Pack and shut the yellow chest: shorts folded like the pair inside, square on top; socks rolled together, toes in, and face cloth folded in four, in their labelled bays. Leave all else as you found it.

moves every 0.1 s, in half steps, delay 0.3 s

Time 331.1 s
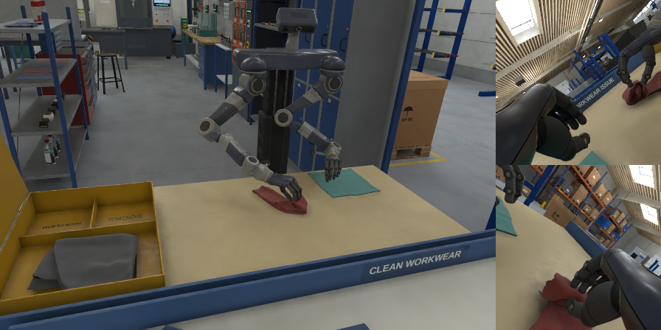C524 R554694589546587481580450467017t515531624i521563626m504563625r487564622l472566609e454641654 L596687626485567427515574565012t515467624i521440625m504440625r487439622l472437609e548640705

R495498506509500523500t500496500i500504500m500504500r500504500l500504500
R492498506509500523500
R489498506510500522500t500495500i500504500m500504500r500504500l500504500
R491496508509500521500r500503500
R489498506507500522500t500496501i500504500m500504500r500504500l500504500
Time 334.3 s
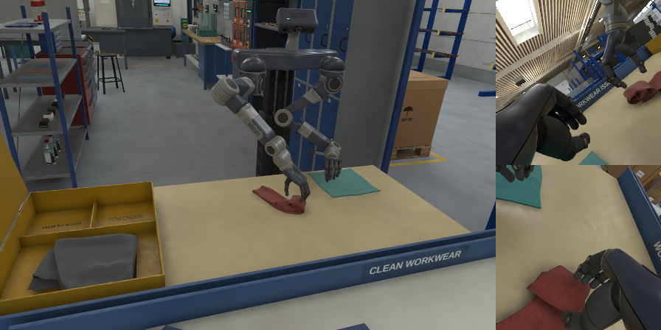C524 R555690586491600503596509472049t515515624i521579626m504579626r487580622l472582609e480586610 L596687626485567427515574565012t515467624i521440625m504440625r487439622l472437609e548641705

R511526499506500518500t500501500i500499500m500499500r500499500l500499500
R507528501504500517500
R506526500502500515500t500503500i500496500m500496500r500496500l500497500
R504516501502500513500t501506499m500498499r500494500l500494500
R500506503502500510500t501514498i499493499m500496499r500494500l500494500
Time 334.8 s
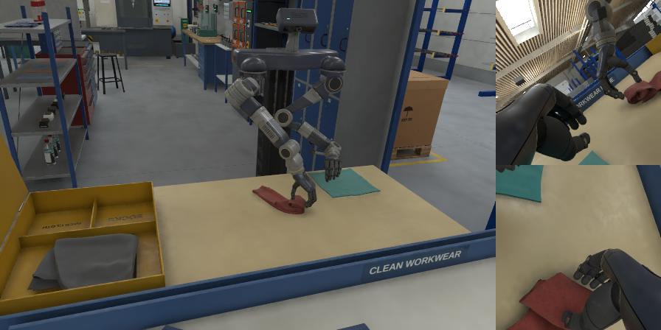C524 R560696585476597508593525473049t515515624i521579626m504579626r487579622l472581609e494588606 L596687626485567427514574565012t515467624i521440625m504440625r487439622l472437609e548641705

R500500503502500507500t502521496i499490498m500494499r500495500l500495500
R499498502502500507500t501518496i500490498m500494499r500496500l500496500
R497498503503500508500t501512497i500492499m500494499r500495500l500495500
R497500503502500510500t500507498i500494499m500494499r500495500l500495500
R496500505502500510500t500506499i500494499m500495500r500495500l500495500
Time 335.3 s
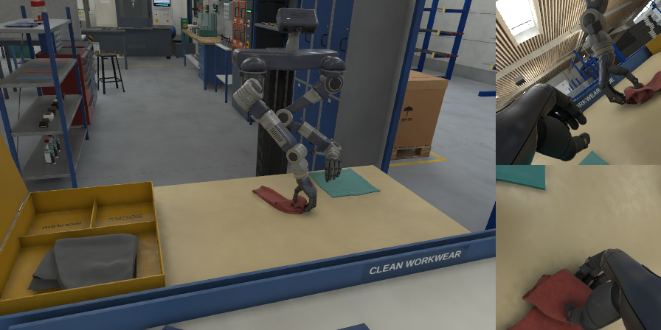C524 R560699585466594510590535473022t516533622i521568624m504572624r487572622l472574609e500589605 L596687626485567427514574565012t515467624i521440625m504440625r487439622l472437609e548641705

R495500503502500510500t500506499i500494499m500496500r500496500l500496500
R493500505504500511500t500507498i500494499m500496500r500496500l500496500
R493500505502500513500i500494499r500496500l500497500
Rt500505499i500495499l500497500
R499500502500500503500t500501500i500497500m500499500r500497500
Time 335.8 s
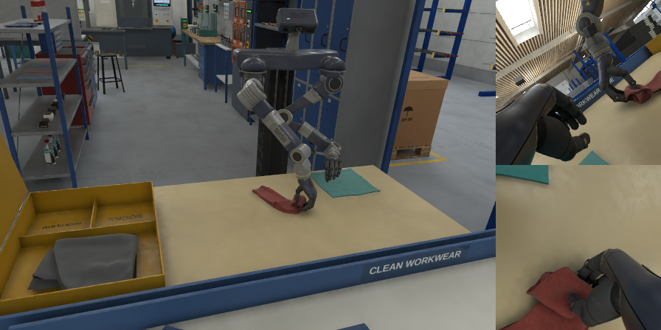C524 R558699585458590513586544475010t516539621i521563624m504565624r487565622l472566609e504589605 L596687626485567427514574565012t515467624i521440625m504440625r487439622l472437609e548641705

Rt499499501i500498500l500498500
Rt499498501i500499500m500500501
Rt499498501r500498500l500498500
hold
R500498503t499498500m500499500
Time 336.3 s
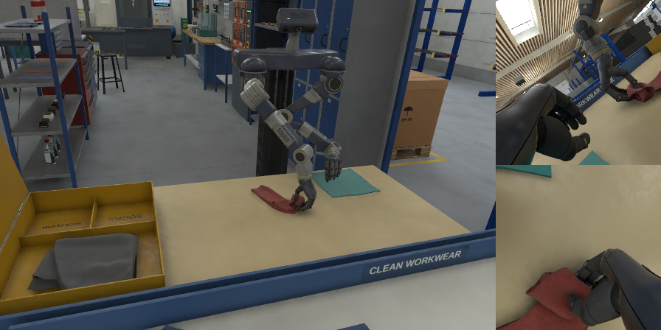C524 R557699586453587514584549475013t516535623i521562625m504564625r487560622l472561609e506589605 L596687626485567427514574565012t515467624i521440625m504440625r487439622l472437609e548641705

R499496502498500496500t499498500
R497492503496502489500i500500501
R495488503495502485500t500499501
R493486505494502482500
R493486505494504482500r500499499l500499500
R492488506494504482500t500501500m500499500r500498499
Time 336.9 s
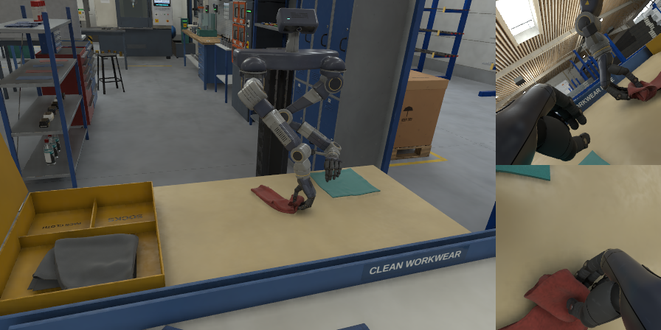C524 R557698586460591512587542473015t515532624i521563626m504563625r487559622l472561609e502587605 L596687626485567427514574565012t515467624i521440625m504440625r487439622l472437609e548641705

R490488505493504481500l500498500
R490486505491504479500
R489486506493506478500i500499500
R488488508493506478500
R486488509493506478500
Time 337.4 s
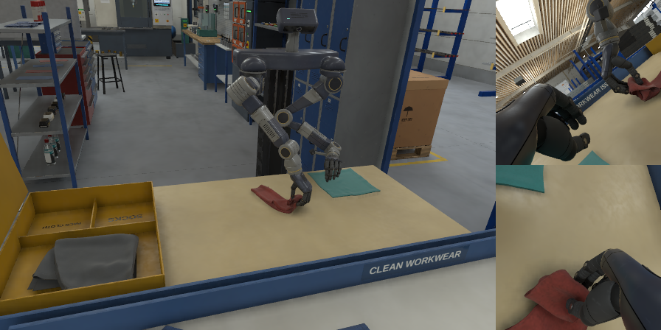C524 R555695586477597507592524468015t515532624i521563626m504562625r487557621l472559609e490584607 L596687626485567427514574565012t515467624i521440625m504440625r487439622l472437609e548641705

R486488509491506477500
R486488509490508478500
R485488511490508478500m500499500e485480508
R484488512488508477500e472498510
R481488513488510477500e447518518
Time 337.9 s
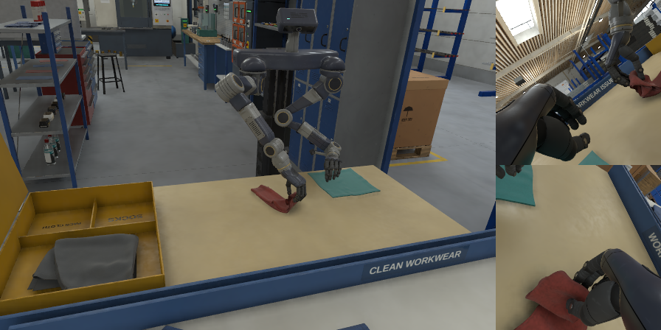C524 R552692588499600500592501461015t515532624i521562626m504562625r487557621l472558609e481580610 L596687626485567427515574565012t515467624i521440625m504440625r487439622l472437609e548641705

R481490513488510477500r500499500e430538526
R481492513490510475500e418556537
R480494514490510475500t500501500e409568550
R480496514487510475500e410578564
R480498514487510478500i500499499e421582572
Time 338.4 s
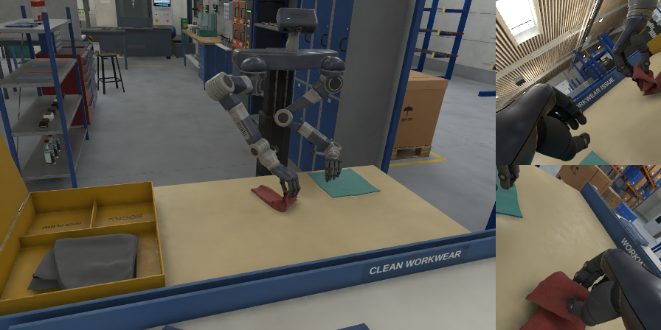C524 R548689590521597489586476454014t515532624i521562626m504561625r487556621l472558609e466586616 L596687626485567427515574565012t515467624i521440625m504440625r487439622l472437609e548641705

R483500514486512480500e436578574
R483502514486512480500i500499500l500499500e452570570
R483504514486512480500e467550556
R481504515487510481500e482538542
R484504515488510484500e488530532
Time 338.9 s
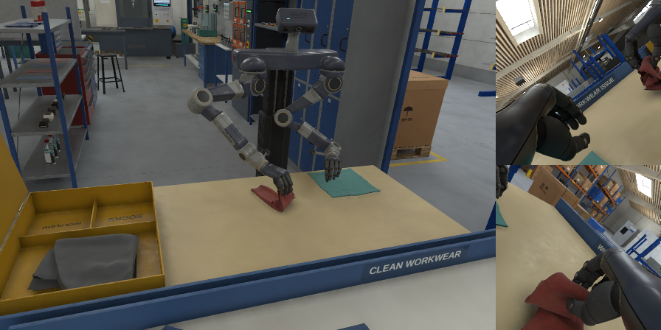C524 R543688593539588473573453451014t515533624i521561625m504561625r487556621l472558609e446607636 L596687626485567427515574565012t515467624i521440625m504440625r487439622l472437609e548641705

R484506515488510484500t500501500e492528527
R483506514488510484500e492532533
R484506515488510484500m500499500e489544552
R485508514489510485500r500499500e490554566
R487508512489508488500t500501500e494554574
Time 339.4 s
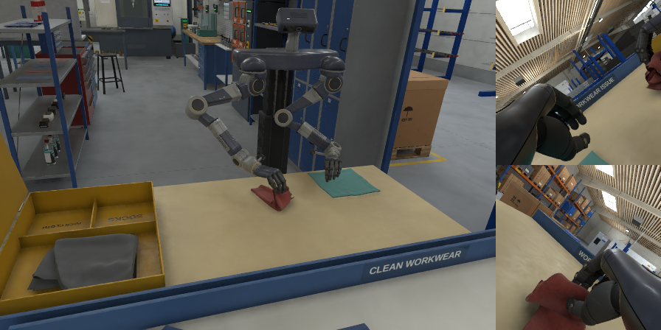C524 R538689596549576458558435451013t515533625i521561626m504561625r487556621l472557609e442616646 L596687626485567427515574565012t515467624i521440625m504440625r487439622l472437609e548641705

R487510512489508488500i500499500e501554575
R489510512489508488500e508550573
R491510511489506491500t500502500m500499500l501499500e513546567
R493506508494504495500e510528543
Ri500499499r500499500l500499500
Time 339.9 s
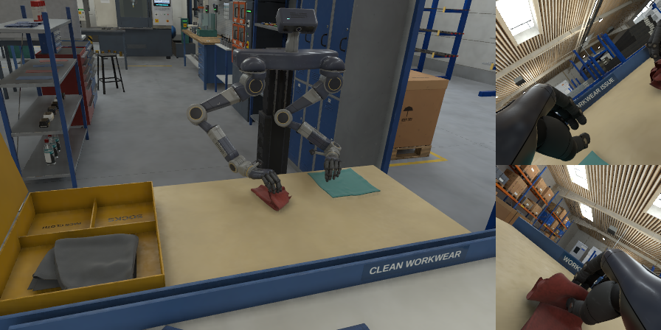C524 R534691599554564446545423454013t515533625i521561626m504561625r487555621l472557609e442631666 L596687626485567427515574565012t515467624i521440625m504440625r487439622l472437609e548641705

Rt500502499i500498499m500499500l500499500
Rr501498500
Ri500499500
Rm500499500r500499500
hold
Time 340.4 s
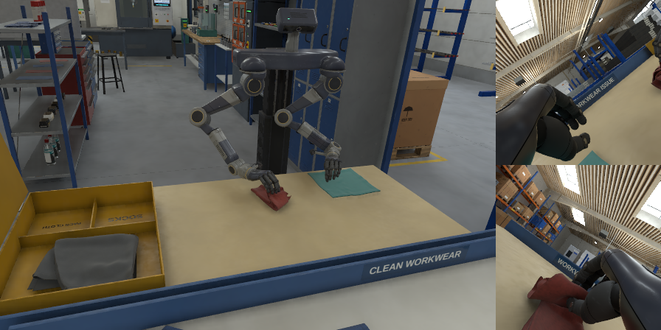C524 R533692599555562444543421455011t515534624i521560625m504560625r488554621l473556609e443634672 L596687626485567427515574565012t515467624i521440625m504440625r487439622l472437609e548641705

hold
R500498503506496508500r500501500e490482484 L496498502500504500500
R499496502512492516500t499500500i499500500m500501500r500504500l500504500e481460467 L492498503502506501500
R499494502515492519500t500499500i500501500r500507500l500506500e480452459 L490498502502508501500
R499494502517492517500t500498500i500502500m500503500r500508500l500506500 L489500501500510500500
R500496503517492517500t500498500i500502500l500506500e488462474 L487500502500510500500
R499496502515494519500t500497500i500503500m500503500r500504500l500505500 L485498502500510500500
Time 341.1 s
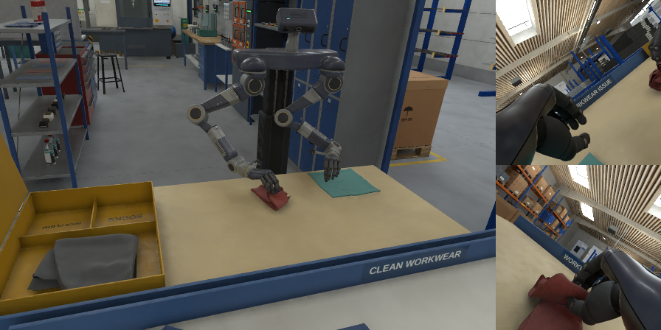C524 R533692599551571451552429452012t515533624i521560625m504560626r487558621l473559609e440627666 L594687626482567429517574565012t515467624i521440625m504440625r487439622l472437609e549641706

R497496503515496519500e492474488 L485498502500512500500
R496496505515498519500t500497500i500503500m500503500r500503500l500503500e492480493 L485498502500514500500
R498498506515500519500e497502516 L483498501500514500500
R499498507515500519500t500497500i500503500m500503500r500503500l500504500 L482498503500512500500
R499496510514498517500e539608632 L485498502500512500500
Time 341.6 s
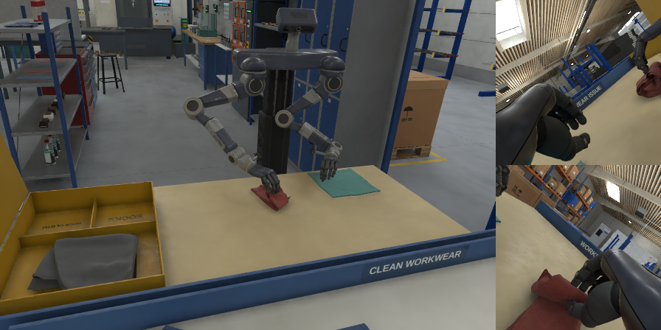C524 R532692600540585466565448444020t515529624i521564625m504564626r487565621l473566609e437619661 L589687626474568431524574563012t515467624i521440625m504440625r487439622l472437609e551644708

R496494510512498516500t500498500i500502500e550594604 L485496502500512500500
R491498508514500517500t500497500i500503500m500503500r500503500l500503500e536552544 L485496502500512500500
R491502508515500519500 L484500500503512500500
R491502508515500519500t500496500i500504500m500504500r500504500l500504500 L483500498503512500500e506506500
R491500508515500519500 L483498501500512500500
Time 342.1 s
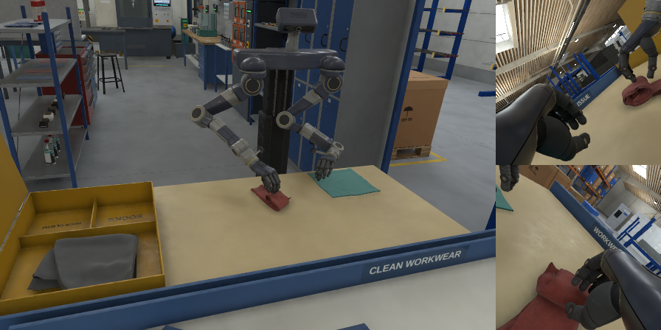C524 R530692602525594479572467439027t515526624i521568625m504568626r487568621l473571609e445638683 L584686626466568435532573560012t515467624i521440625m504440625r487439622l472437609e553646710

R491498511515500519500t500496500i500504500m500503500r500504500l500503500 L485498502500512500500
R492498512517500520500i500502500 L485496502500512500500
R494498510516500522500t500497500i500503500m500503500r500503500l500503500 L486498501500512500500
R495498509514500520500 L487498502500510500500
R493500508515500519500t501497500i500503500m500503500r500502500l500503500 L490498502500508500500
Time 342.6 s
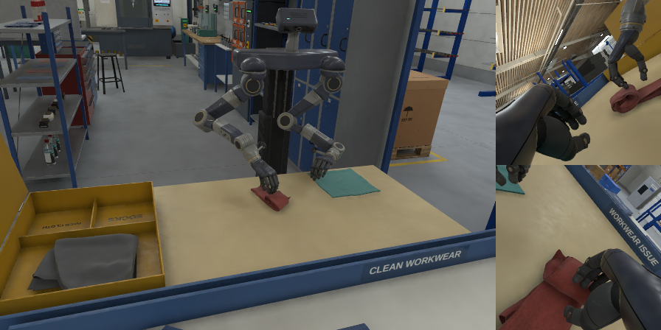C524 R526692605508600494576490436037t515521624i521573625m504573626r487574622l473576609e448641679 L579686626459569440539572557012t515467624i521440625m504440625r487439622l472437609e555648711

R494500510515500519500e516514469 L489498501500508500500
R495500509512500516500t500498500e521520481 L490498502500508500500
Re512512492
hold
hold
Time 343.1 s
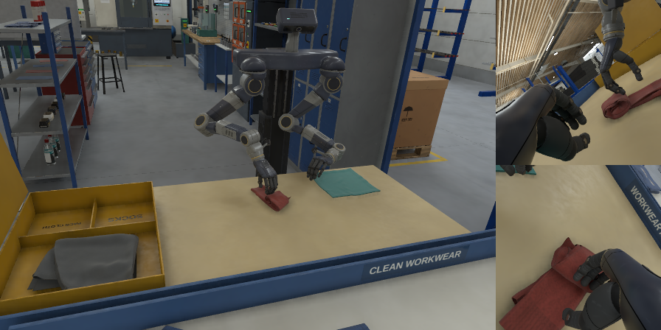C524 R523693607490599508576513436044t515518624i521577625m504576626r487576622l473579609e451644671 L575686626455569444544572554012t515467624i521440625m504440625r487439622l472437609e557650712

hold
R502484501500500497500
R504472501498500496500t500499500i500501500m500501500r500501500l500501500
R510472498495498496500
R517478493t500498500i500501500m500502500r500502500l500502500e512508492
R523488488498500499500i500501500e522518487
